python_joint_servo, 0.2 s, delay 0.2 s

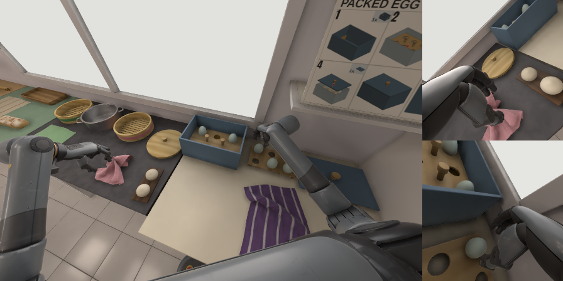R joints 6 39 -6 104 29 -67 7, 575 -388 889, 0 -13 -99, 99 12 -1, 59, tips 17 9 124, 27 84 125, 6 84 124, -13 40 66. L joints 10 35 12 107 59 -89 -31, 538 368 956, -1 0 -100, -76 64 0, 44, tips 16 -16 124, 26 -77 125, 6 -77 124, -13 -40 67. Torso joints 702. Base. Camera 127 -16 1456, 66 -14 -74, -20 -98 0
right.servo_j([0.100, 0.685, -0.104, 1.808, 0.505, -1.170, 0.125])
right.gripper.move(0.059)
right.move_thumb(0.017, 0.009, 0.124)
right.move_index(0.027, 0.084, 0.125)
right.move_middle(0.006, 0.084, 0.124)
right.move_ring(-0.013, 0.040, 0.066)
left.servo_j([0.168, 0.610, 0.212, 1.866, 1.022, -1.557, -0.545])
left.gripper.move(0.044)
left.move_thumb(0.016, -0.016, 0.124)
left.move_index(0.026, -0.077, 0.125)
left.move_middle(0.006, -0.077, 0.124)
left.move_ring(-0.013, -0.040, 0.067)
torso.move(0.702)
base.move(0.000, 0.000, 0.000)

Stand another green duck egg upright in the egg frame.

right.servo_j([0.083, 0.645, -0.145, 1.720, 0.462, -1.065, 0.110])
right.move_index(0.027, 0.085, 0.125)
right.move_middle(0.006, 0.084, 0.125)
left.move_middle(0.006, -0.077, 0.125)
